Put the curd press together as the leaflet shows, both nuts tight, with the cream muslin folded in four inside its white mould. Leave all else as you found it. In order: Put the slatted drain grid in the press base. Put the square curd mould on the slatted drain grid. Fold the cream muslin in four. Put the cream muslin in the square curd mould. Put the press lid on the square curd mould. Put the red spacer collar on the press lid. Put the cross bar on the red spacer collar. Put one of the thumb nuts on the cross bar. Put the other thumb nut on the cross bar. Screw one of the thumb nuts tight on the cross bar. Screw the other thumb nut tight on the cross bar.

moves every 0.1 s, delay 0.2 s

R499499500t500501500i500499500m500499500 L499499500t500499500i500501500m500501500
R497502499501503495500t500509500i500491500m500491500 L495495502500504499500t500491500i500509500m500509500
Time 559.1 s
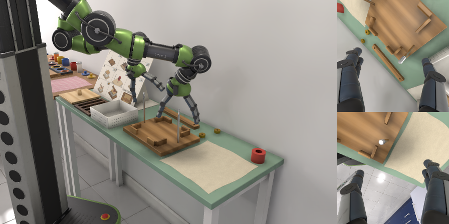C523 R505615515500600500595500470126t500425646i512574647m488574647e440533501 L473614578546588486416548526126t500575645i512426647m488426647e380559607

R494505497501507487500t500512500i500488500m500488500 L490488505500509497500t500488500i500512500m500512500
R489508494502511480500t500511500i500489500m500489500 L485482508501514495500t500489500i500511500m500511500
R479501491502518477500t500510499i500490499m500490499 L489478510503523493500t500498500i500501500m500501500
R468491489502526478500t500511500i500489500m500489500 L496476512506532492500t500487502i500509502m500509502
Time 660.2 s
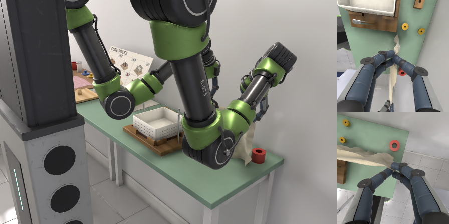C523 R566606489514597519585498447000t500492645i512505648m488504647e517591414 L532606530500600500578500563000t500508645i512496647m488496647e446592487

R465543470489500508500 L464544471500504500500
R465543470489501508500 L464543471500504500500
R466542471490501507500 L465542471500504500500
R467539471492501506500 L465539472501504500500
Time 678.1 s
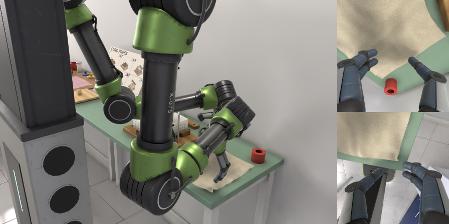C523 R529638456500600500585500447042t500470645i512529647m488529647e487594383 L545639509501600499479501598056t500538645i512464647m488464647e463587482

L502499506500442475500t500497500i500503500m500503500
L499500504499444467500t500493499i500506499m500506499
R497499501 L499499503496444466500t500484495i500514497m500514497
R493499508500503500500 L499499504489442470500t500496500i500503500m500503500
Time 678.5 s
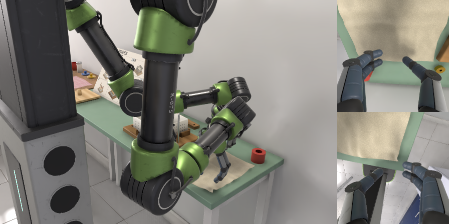C523 R529638457500600500585500447042t500470645i512529647m488529647e487594383 L548639511516599502429510570042t500530645i512471646m488471646e464587484

R489500518500506500500 L501500504483441474500t500506502i500496501m500496501
R482500531500510500500 L502500504477441480500
R476500541500513500500 L502500504474441485500
R471499547500515500500 L502499504471440492500t500502500
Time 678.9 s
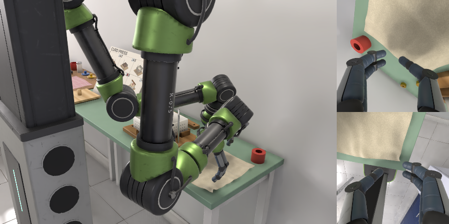C523 R527638459500600500583500444042t500470645i512529647m488529647e488594383 L549639512543589512410542513035t500526645i512474646m488474646e456590485

R469499548500515500500 L502498503470440499500
R472500543501513500500 L503498503470441506500
R478501534501511500500 L503498503471442514500
R486501521 L504499503475444523500
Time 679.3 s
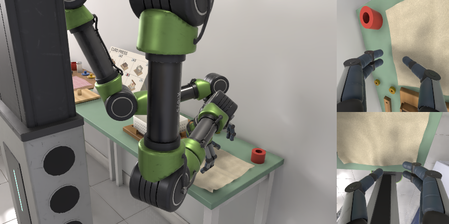C523 R518638474501600499573499432042t500470645i512529647m488529647e493595387 L550639514543589514429543444042t500530645i512471646m488471646e458589489

R493500510501504500500 L505498503478445529500
R497500503 L504498502482444526500
L503498502487441518500
L502499502493437510500
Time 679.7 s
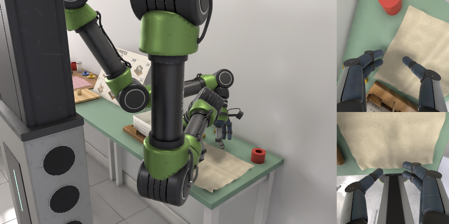C523 R514638481501600499568499426042t500470645i512529647m488529647e494595389 L551639515514599506472510405042t500530645i512471646m488471646e469582496

L501499502496436504500
L501499501498442501500
L501498501499453499500
L501499500500470499500
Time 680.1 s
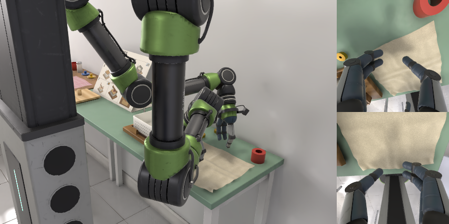C523 R514638481501600500567499426042t500470645i512529647m488529647e494595389 L552639516499600501545501411042t500530645i512471646m488471646e465584496

hold
hold
L499499499500498500500
hold
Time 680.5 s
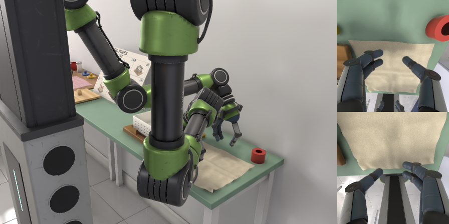C523 R514638481500600500567499426042t500470645i512529647m488529647e494595389 L552639516499600500567501425042t500530645i512471646m488471646e462586494

hold
hold
R501510496500497500500 L498509501501497499500
R503520492500495500500 L497518501501495499500
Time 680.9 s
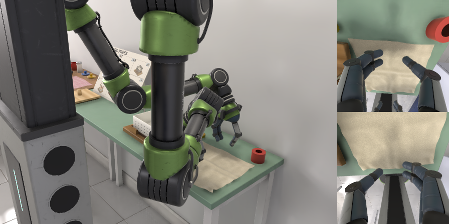C523 R514638481501600500567499426042t500470645i512529647m488529647e494595389 L552639516499600500567501426042t500530645i512471646m488471646e462586494

R504530491500494500500 L497528501501494499500
R503533493 L497532501501495500500
R501530496 L498529500
R500523498 L498523500
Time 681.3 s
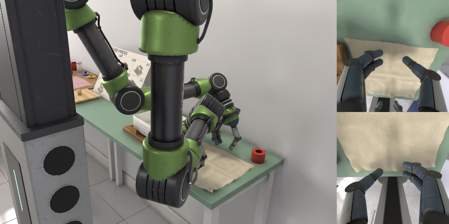C523 R515646479500600499571499430042t500470645i512529647m488529647e494595387 L552646516499600501571501430042t500530645i512471646m488471646e460587493

R500514499 L499514500
hold
hold
hold
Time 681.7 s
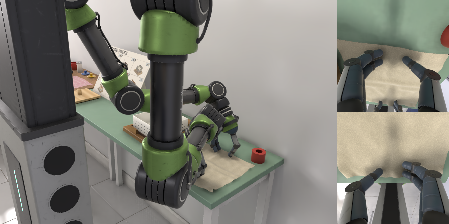C523 R515652479500600499572499430042t500470645i512529647m488529647e494595387 L551652516499600501572501430042t500530645i512471646m488471646e460587493

L499500499
hold
Rt500505500i500495500m500495500 Lt500496500i500504500m500504500
R499501500 L499501499
R499502500t500505500i500495500m500495500 Lt500496500i500504500m500504500
Rt500505500i500495500m500495500 L499502500t500496500i500504500m500504500
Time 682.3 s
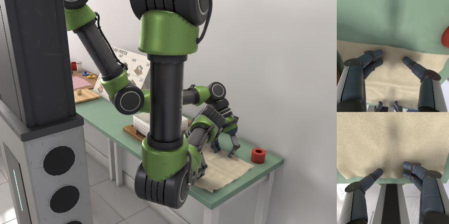C523 R515652479500600500572499430038t500472645i512527647m488527647e494595387 L551652516499600501572501430039t500528645i512472646m488473646e460587493

Ri500495500m500495500 Lt500496500i500504500m500504500
Rt500504500i500495500m500495500 Lt500496500i500504500m500504500
Rt500504500i500495500m500496500 Lt500496500i500504500m500504500
Rt500504500i500495500m500496500 Lt500496500i500504500m500504500
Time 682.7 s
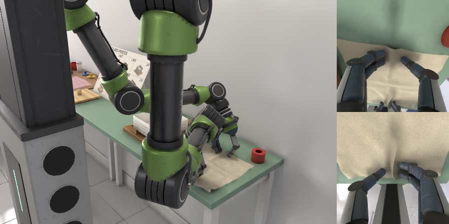C523 R515652479500600500572500430026t500478645i512520646m488520646e494595387 L551652516500600501572501430030t500524645i512478646m488478646e460587493

R500502499t500504500i500495500m500496500 Lt500496500i500504500m500504500
Rt500504500i500495500m500496500 Lt500496500i500504500m500504500
R499503499i500495500m500496500 Lt500496500i500504500m500504500
R499502499t500503500i500496500m500496500 Lt500496500i500504500m500504500
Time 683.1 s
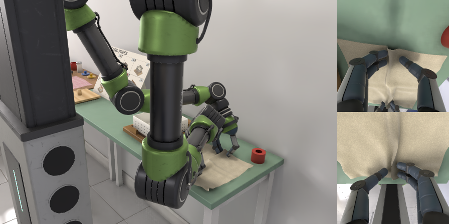C523 R515652479500600500572500430017t500482645i512516646m488516646e494595387 L551652516500600501572501430023t500521645i512481646m488482646e460587493

Rt500503501i500496501m500496501 L499501500t500496500i500504500m500504500
Rt500503501i500496501m500497501 Lt500496501i500504501m500504501
R499503499t500503500i500495500m500496500 L499502500t500496501i500504501m500504501
R499503499t500505500i500494500m500495500 Lt500496500i500504500m500504500
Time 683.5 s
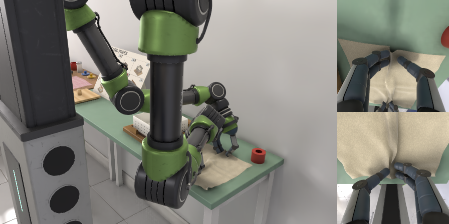C523 R515652479500600500572500430008t500486645i512511647m488511646e494595387 L551652516500600501572501430014t500517645i512486646m488486646e460587493

Ri500494500m500495500 Lt500494500i500505500m500506500
Rt500504500i500495500m500496500 L498502500t500494500i500505500m500506500
R499502499t500504500i500495500m500495500 Li500505500m500506500
Rt500502500m500495500 Lt500494500i500506500m500506500
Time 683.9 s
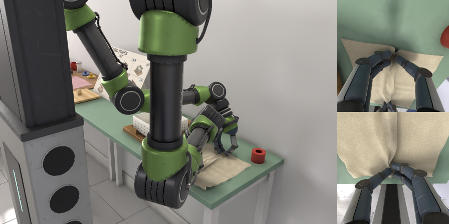C523 R515652479501600500571500430000t500490645i512505647m488507647e494595387 L552652516500600501572501430006t500513646i512490647m488491647e460587493

Rt500499500i500499499m500494500 Lt500494500i500506500m500506500
Rt500504498i500495498m500497498 Lt500494500i500506500
Rt500510496i500492496m500494496 L499502499t500496498i500504498m500504498
Rt500515494i500488495m500491495 Lt500490495i500509496m500509496
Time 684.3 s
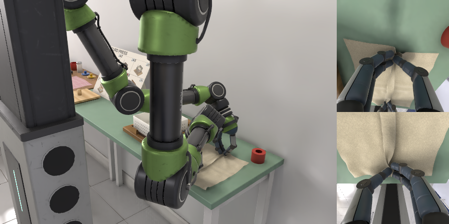C523 R515652479501600500572499430000t500489646i512504647m488504647e494595387 L551651516499600501572501431000t500508647i512495648m488495648e460587493

Ri500488494m500490495 L499502499t500485492i500512494m500513494
R500502499 L499501500t500483492i500513494m500514494
hold
Rt500514494
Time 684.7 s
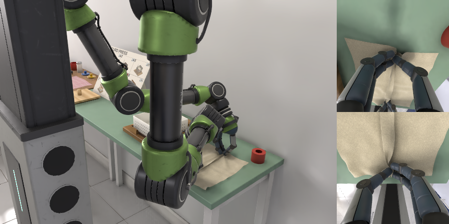C523 R515652479500600500572500430000t500490645i512504647m488505647e494595387 L551652516499600501572501430000t500508646i512496647m488496647e460587493

L499502500
hold
R499503499
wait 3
R499502499
L499501499
hold
R500503499 L499502499
hold
hold
R501495501 L497494498
R503487503 L496486496
R503479503 L496478496
R501475502 L497474497
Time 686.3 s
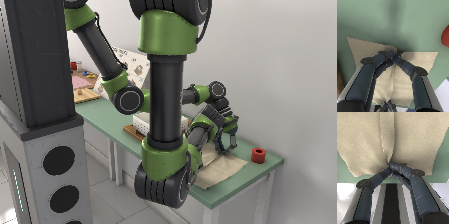C523 R516651479500600500572499430000t500491645i512504647m488505647e494595388 L551650516499600501572501430000t500508646i512496647m488496648e460588493

R500480500 L498480498
L499488499
hold
hold
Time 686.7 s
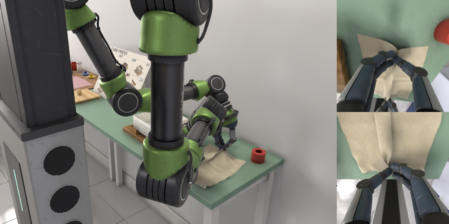C523 R516644480501600500572499430000t500491645i512504647m488505647e494595388 L550644515499600501572501430000t500508646i512496647m488496648e458588492

hold
hold
R499486499 L500486498
R501472497 L502472496
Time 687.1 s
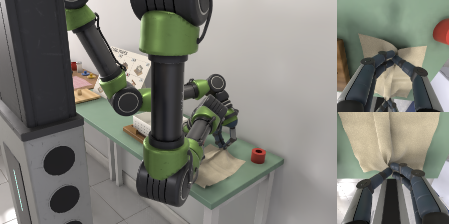C523 R516644480500600500572499430000t500491645i512504647m488505647e494595389 L550644515499600501572501430000t500508646i512496647m488496648e459588492

R508458490500501500500 L510458488500501499500
R515454482500502500500 L518453479500502500500
R524458473500503500500 L528457468500504500500
R530465466500504500500 L535465460499505500500
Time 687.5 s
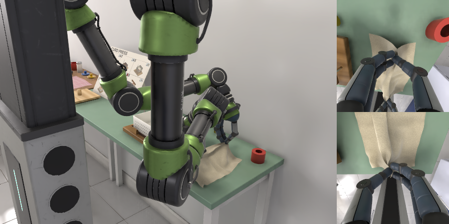C523 R518634478500600500571500430000t500491645i512504647m488505647e494595389 L553633513500600501571501430000t500508646i512496647m488496648e461587492

R533471462499505500500 L540472455499506500500
R534475461499505500500 L541476454499506499500
R531479465499505500500 L537479457499505499500
R526483470499504500500 L531482464499504499500
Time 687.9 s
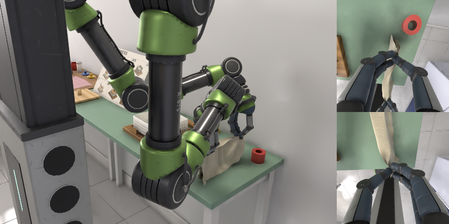C523 R528623467500600500567500426000t500491645i512504647m488505647e492595387 L565623500500600501567501426000t500508646i512496647m488496648e471583490

R517489480 L520488476
hold
hold
hold
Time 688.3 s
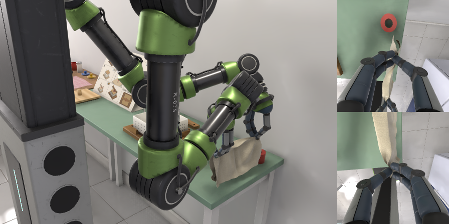C523 R535619459500600500565500424000t500491645i512504647m488505647e491595388 L573619490500600500565500424000t500508646i512496647m488496648e478578488

hold
hold
hold
L498499500
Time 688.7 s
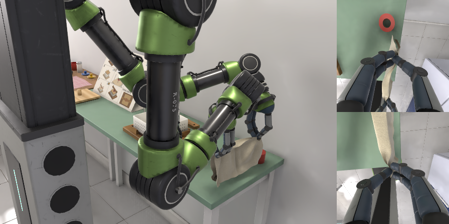C523 R536619459500600499565500424000t500491645i512504647m488505647e491595388 L573619490500600500564500424000t500508646i512496647m488496648e478578488

L498499501
hold
hold
hold
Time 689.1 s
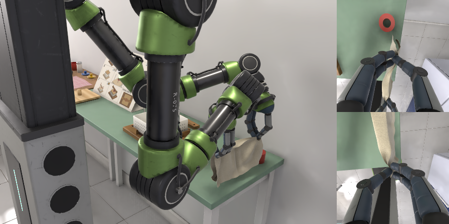C523 R536619459500600499565499424000t500491645i512504647m488505647e491595388 L573619490500600500565500424000t500508646i512496647m488496648e478579488

hold
hold
hold
hold
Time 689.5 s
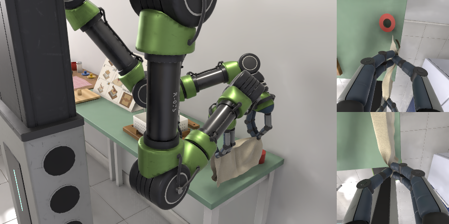C523 R536619459500600499565499424000t500491645i512504647m488505647e491595388 L573619491500600500564500424000t500508646i512496647m488496648e478579488

R496510503501501500500 L496510502
R493521508 L493522507501500500500
R485532517 L485533516
R478536526 L478536525
R471535533501500499500 L471535533
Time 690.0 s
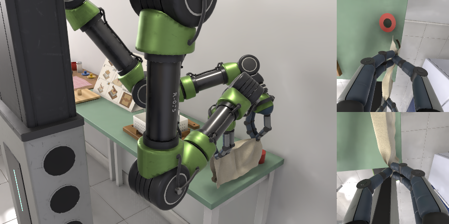C523 R535623460500600500564500423000t500491645i512504647m488505647e490595387 L572623492500600500564500424000t500508646i512496647m488496648e476580488

R468532537 L468533537
R466529539 L466529539
R467526539 L467526539
R468524537 L468524537
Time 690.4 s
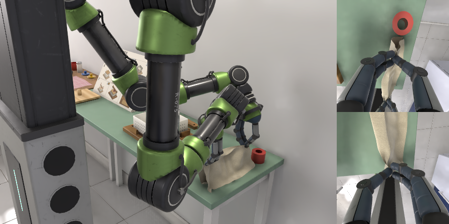C523 R525635472500600500564499423000t500491645i512504647m488505647e492595386 L562635503500600500565500424000t500508646i512496647m488496648e468584491

R470522534 L470522534
R474519531 L474519530
R478516525 L478516524
R485510517 L485510516
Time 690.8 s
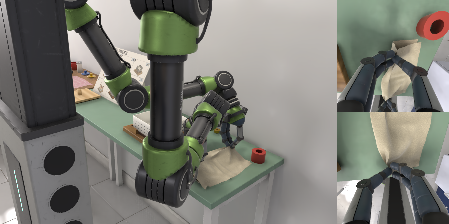C523 R517642482501600500564499423000t500491645i512504647m488505647e495595390 L554642514500600500565500424000t500508646i512496647m488496648e462587494

hold
hold
L499500500
hold
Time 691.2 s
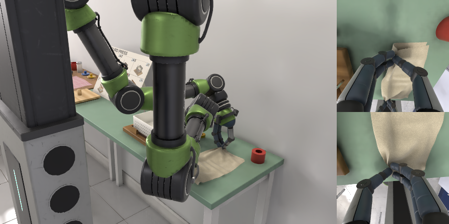C523 R512645488501600500564500423000t500491645i512504647m488505647e496595392 L549645519500600500564500424000t500508646i512496647m488496648e460587495

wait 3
L500499499
hold
hold
R499498499t500511495i500491496m500493496 L499497499t500487494i500509496m500510495
R499494499t500498498i500505499m500505499 L499493499500501500500t500501498i500495499m500496499
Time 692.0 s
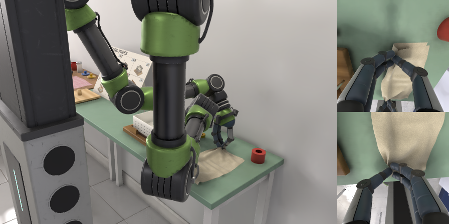C523 R512645488500600501564500423000t500491645i512504647m488505647e496595392 L550645519500600501564500424000t500508646i512496647m488496648e460587495

R500482499500499500500t500484500i500520500m500519500 L499482500t500517499i500480499m500480499
R504472498500495500500t500479501i500523500m500524501 L499472501500505500500t500522500i500477500m500475500
R520470495500478500500t500482501i500521500m500520501 L499469505500520500500t500520501i500479501m500479500
R536476490500459499500t500491500 L498475508500537500500t500510500i500489500
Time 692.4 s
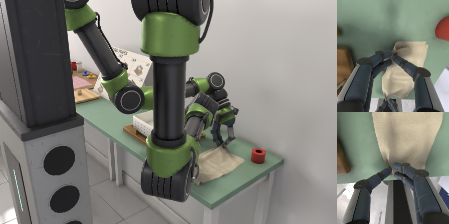C523 R512641487500600501565500424023t500479645i512518647m488519647e496595392 L549641519500600500563500423021t500520645i512482646m488482647e460587495

R549485487504444496500i500505500m500504500 L498483512500549501500
R553492485510439491500 L498490513501554499500
R550496484518440483500 L497494512507552491500
R546498482524443475500 L495495510513550481500
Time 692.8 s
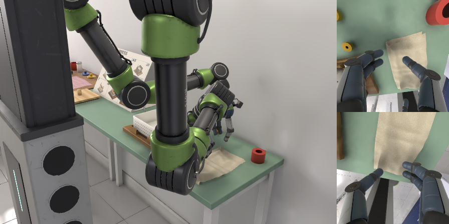C523 R525635484503600505593499464042t500470645i512529647m488529647e500595400 L549635522501600501524501403042t500530645i512471647m488471647e467583499

R543498480523445467500 L493496509520550474500
R543498478517445461500 L493495510525552473500
R543496475506444458500 L496495514530555479500
R543495471495444456500 L500495517534557487500
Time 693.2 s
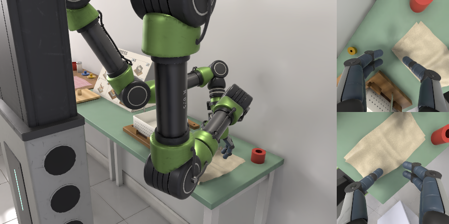C523 R541634479521591537593470521042t500470645i512529647m488529647e496595393 L548633526528595512471520406042t500530645i512471646m488471647e461586497

R540494466484445458500 L503495521536559497500
R537492462475446461500 L505494523536560505500
R535490459468446467500 L506493524533561515500
R533489459462446474500 L507492524529560522500
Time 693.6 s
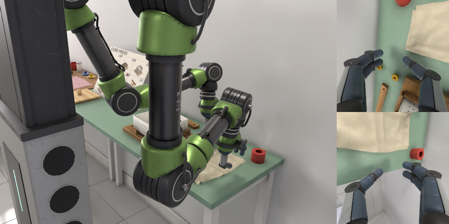C523 R556632469535582546536443574042t500470645i512529647m488529647e493595389 L549632534548585521424553463042t500530645i512471646m488471647e458588493

R530489463459446485500 L508492522521560530500
R526490469457446495500 L507493519513559536500
R519493479460448506500 L504495512503557541500
R511496490464449512500 L499497503496555542500
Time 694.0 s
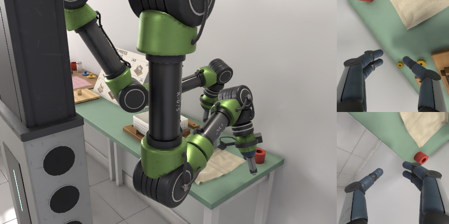C523 R565629457526593528475479595042t500470645i512529647m488529647e494595391 L551630541532594514409527531042t500530645i512471646m488471647e468583495

R499500505471447513500 L491500490497557532500
R487504519479443510500 L482503477499561518500
R475508533488439505500 L473507464501566505500
R466510542496437502500 L467509456501569499500
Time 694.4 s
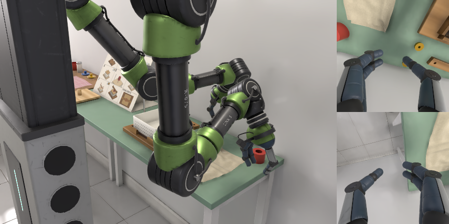C523 R566630458505600507433498574042t500470645i512529647m488529647e500595399 L550631539504600501434502575042t500530645i512471646m488471647e477578496

R461512549502435500500 L465510451501571496500
R460513552505435500500 L465512450500572495500
R460514554506434501500 L465513450499572495500
R460514553506436502500 L466512451498570496500
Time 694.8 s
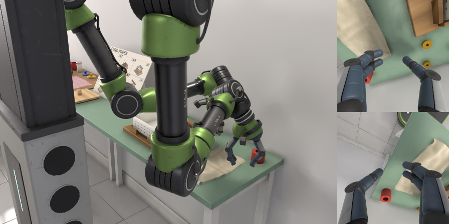C523 R554633472499600505401498513042t500470645i512529647m488529647e498595397 L540634524505600497505502600042t500530645i512471646m488471647e453591486

R464512547505443502500 L470510457498562496500
R471510539505454502500 L476508465498550497500
R481506525504470501500 L485505477498533497500
R490503513503484501500
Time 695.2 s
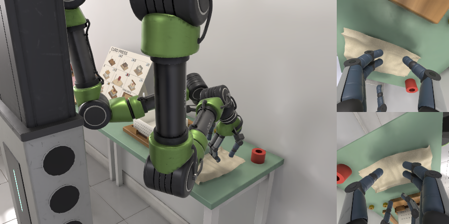C523 R543638487493600506413497450042t500470645i512529647m488529647e498595397 L530638510505600492569503573042t500530645i512471646m488471647e432595480

L497501495
hold
hold
hold
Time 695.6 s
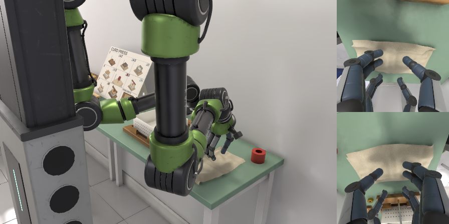C523 R541639491491599507421497438042t500470645i512529647m488529647e498595397 L528638507505599490579502561042t500530645i512471646m488471647e429595479

hold
R500509501501498501500 L500509498499498500500
R501519503501496501500 L501519497499496500500
R501529503501495501500 L502529497499495500500
R501532503 L501532497499496500500
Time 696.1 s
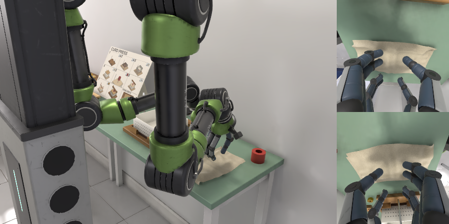C523 R541640491491599508422497438042t500470645i512529647m488529647e498595397 L528639506505599489578503562042t500530645i512471646m488471647e429595479

R500528501 L501529498
R500521500 L500522499
R500512500 L499513499500499500500
R500506499
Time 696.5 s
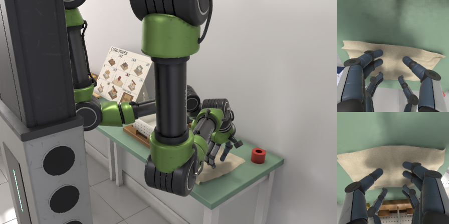C523 R541650492489599508424497435042t500470645i512529647m488529647e498595397 L529650506505599488576504565042t500530645i512471646m488471647e429595479

hold
R499500499500499500500
hold
hold
